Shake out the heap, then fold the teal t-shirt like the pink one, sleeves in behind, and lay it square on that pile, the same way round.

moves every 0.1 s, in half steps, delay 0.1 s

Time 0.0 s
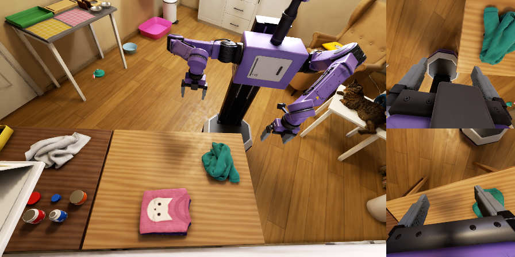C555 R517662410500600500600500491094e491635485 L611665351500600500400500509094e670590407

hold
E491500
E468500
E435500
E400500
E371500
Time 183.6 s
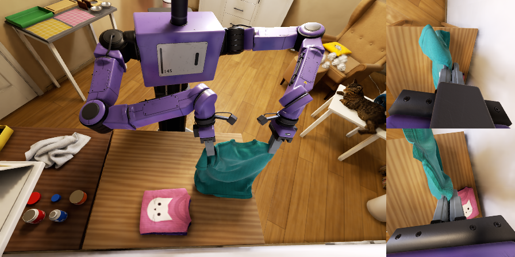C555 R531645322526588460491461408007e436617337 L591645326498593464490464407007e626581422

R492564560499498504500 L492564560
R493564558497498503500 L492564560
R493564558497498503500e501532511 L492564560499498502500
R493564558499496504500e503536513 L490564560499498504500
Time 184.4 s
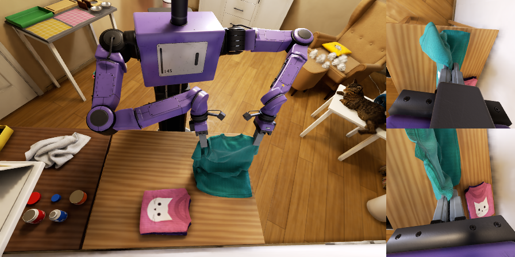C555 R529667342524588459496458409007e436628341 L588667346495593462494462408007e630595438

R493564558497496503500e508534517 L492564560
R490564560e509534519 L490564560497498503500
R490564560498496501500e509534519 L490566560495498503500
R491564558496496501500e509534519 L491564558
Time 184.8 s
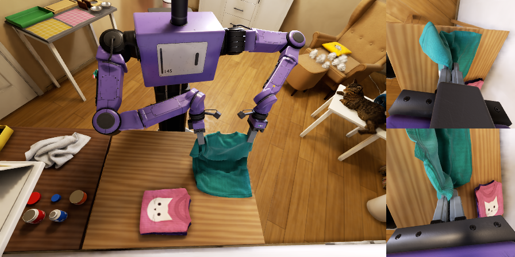C555 R528678351523588458498457410007e438633343 L587678356494592461495460408007e629602448

R491564558496496501500e511534521 L491564558495500503500
R491566558495496503500e513534522 L491564558495500503500
R491564558e514534524 L490566560495500503500
R491564558498496501500e514534524 L492566560495498503500
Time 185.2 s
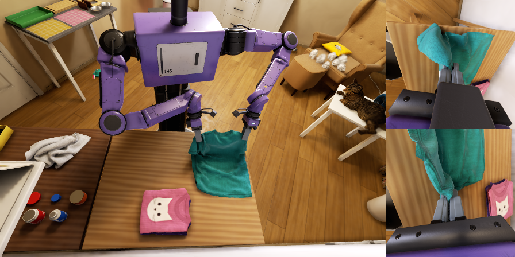C555 R527689361523587456501455411007e439639347 L586688366493590458496458410007e627607458

R490564560498496501500e514534526 L492564560495498503500
R490564560498496501500e515534529 L492564560495498505500
R492564560498496501500e518534532 L490564560495500503500
R492562560495496503500 L490562560495498503500
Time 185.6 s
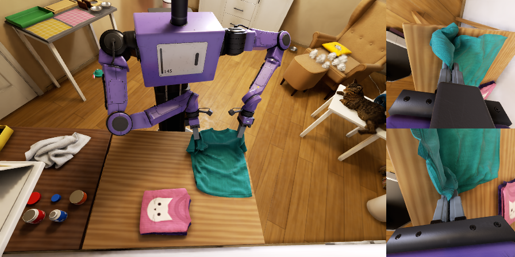C555 R525700371523586455503453412007e442645351 L585700376492589455498455411007e623610466

R492562560493498502500 L490562561493498502500e456530563
R490562561493498504500 L492562562493496502500e436546578
R490560561493498504500 L492560560493496502500e421550587
R492550554 L491550551e424544575
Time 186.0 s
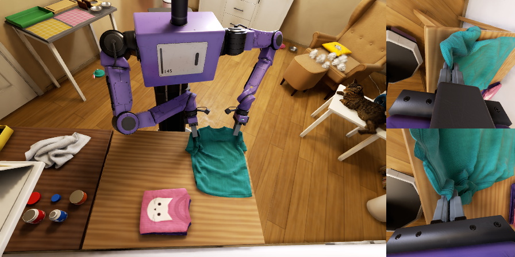C555 R524710381522585453505450413007e446651357 L583710386491587452500452412007e617615476

R494538540495498503500 L492538539496498501500e438530556
R496522524 L496524524e460518533
hold
hold
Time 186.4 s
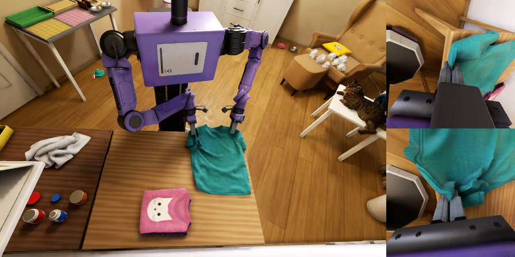C555 R523718388521584450507448415007e449655362 L582717394491586449501449414007e606621487

hold
hold
hold
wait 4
R499498504502500501519 L500496500500500500520
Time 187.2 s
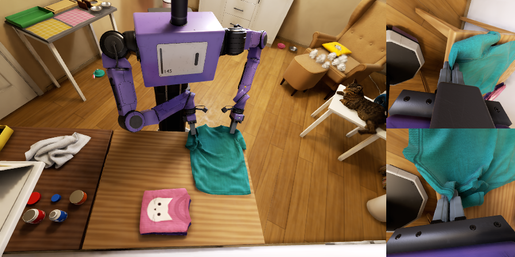C555 R523718388521584449507447416007e449655363 L582718394491586449501449414007e605621487

R499494504 L500494500e495500505
L500494500e492502506
R499502512
R499502510
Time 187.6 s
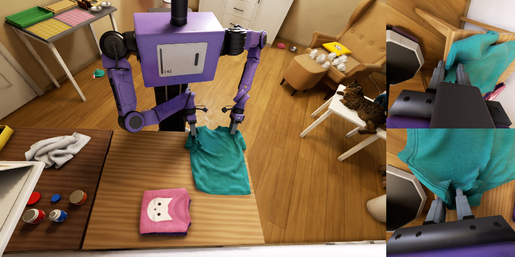C555 R523716388521583449508446416025e449655363 L582717394491586449501449414027e605621488

R498500508 L499496504
R495492511 L502488509e491490510
R490482520502502499505 L507474520500500500504e490468520
R483464524 L511456528
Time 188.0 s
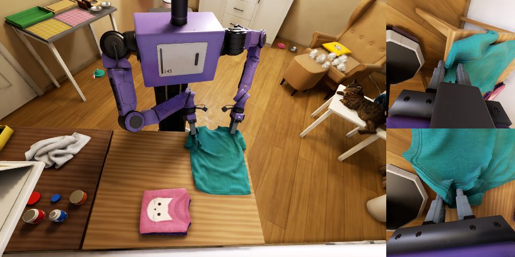C555 R523716389521584450508447415026e449656363 L582716395491586449501449414027e604621489

R476454527 L517444531501502498500
R471460517e473510507 L520442520503512495500
R467478506500500500504e470506502 L525450507506526491504
R466492495e469500494 L527460491509536490500
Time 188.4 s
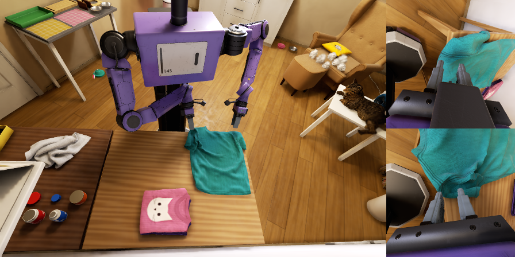C555 R519709394521584450507447415034e446657364 L585707399491586450498450413035e604611492

R466498489e468492487 L530468479509540488500
R467498483e470488482 L532472471509540488500
R466500481500500500505e468486481 L535472468510540486504
R468500479 L533474467509540488500
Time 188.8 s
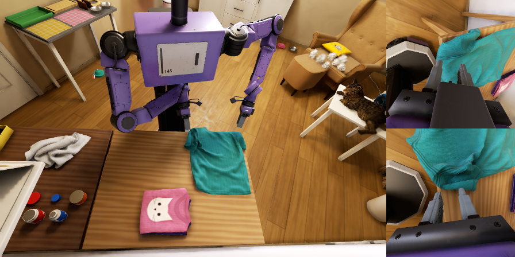C555 R513709392521584450507448415039e441656363 L591702396486590458475456414039e614600483

R471498476 L534476466509540488500
R474498472502504499500 L532476465509540488500
R479498470507508498500 L529476462508538486503
R481498464512514495500 L525474459508538486500
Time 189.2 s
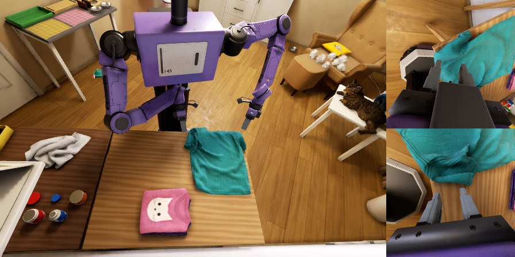C555 R509708388521584450506448415039e436653359 L596698390484593467452463420042e619596475

R484498459515518491503e461474477 L522474456509538488500
R484496450515522490500 L523472452509540488500
R484496444517524490500 L522472448509540488500
R483496440517524490500 L521474445510540486500
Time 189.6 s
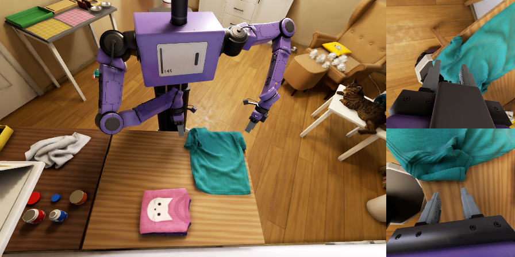C555 R506708381520587455494455411042e430649355 L600693383484595475433471432042e623598469

R486496436517524490500e450460478 L517476443510540486503
R488494437518524488500e448462484 L517478443510540486500
R490492437518524488503e452464487 L515478444509540488504
R491492442517526490500e457466489 L514480448509538488500
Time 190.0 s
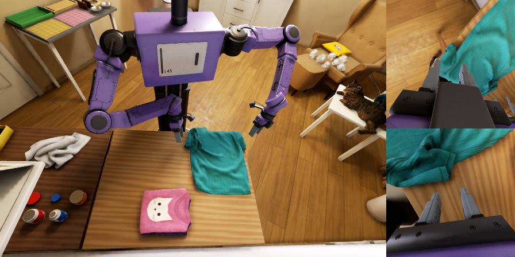C555 R503707370520590461479465409044e422642351 L603689373487598484417480448042e627600458

R492492446517526492500e465472493 L513484450507534489500
R494490453518530494500 L510488453507530489500
R493488455520534495500 L510488453504526491500
R494486459521536497500 L507488456506524491500
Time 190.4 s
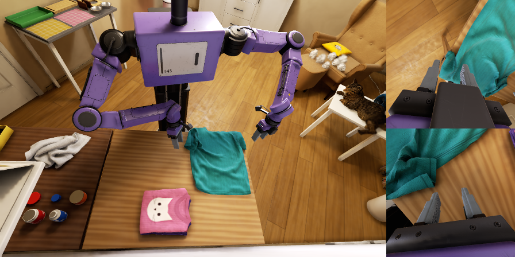C555 R502706362519593468463476410045e415637350 L605686365490599491407488465046e629602447

R494486459521536497503 L509490457506522493500
R494484461521536499500e489486495 L507490456506522493503
R494482461521538499500e488488497 L507490458504522493500
R495480464521538499500e491488496 L507492458504522493500
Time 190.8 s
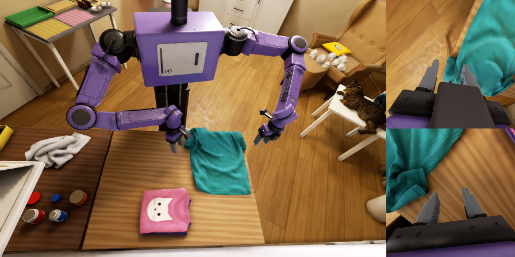C555 R501703355514596476444487418048e413634348 L606685357493600495403492478049e630603438

R497478466521538497500e493486494 L506492460504522493500
R498476468519536497500e493484494 L504494462504522493500
R498476470519536497500e493484494 L503494464504522493500
R498478475517530498500e497486495 L502496469504518493500
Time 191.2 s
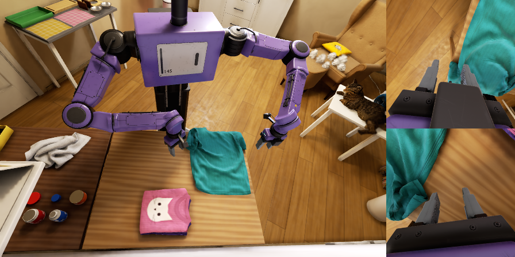C555 R500700349511598485427498431048e412632348 L607684351497600498401497490049e630604430

R499482481515524500500 L502498478503514495500
R499490489508514500500 L500500485
hold
hold
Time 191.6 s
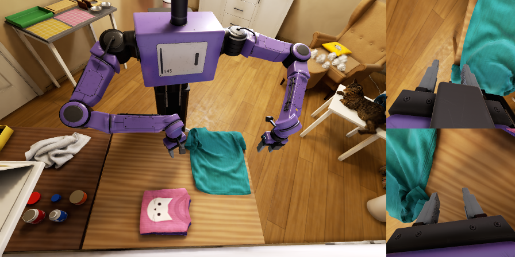C555 R500697346510599491419503442048e411629347 L607683347500600500400500498049e629604425

hold
L495502519
L492506539
L485514564
L480520582
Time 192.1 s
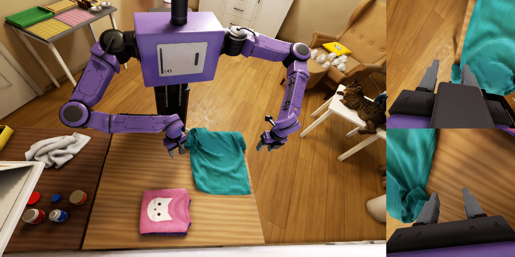C555 R500697346510599491419503442048e411629347 L607684349500600500400500498049e629604426

L478530589
L478538589
L480544582500502500500
L481548573
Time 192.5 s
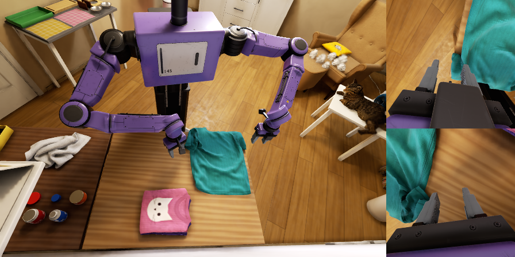C555 R500697346510599491419503442048e411629347 L604688363500600500400500498049e630603437

L482554568
L482556561
L485566556
L485572548
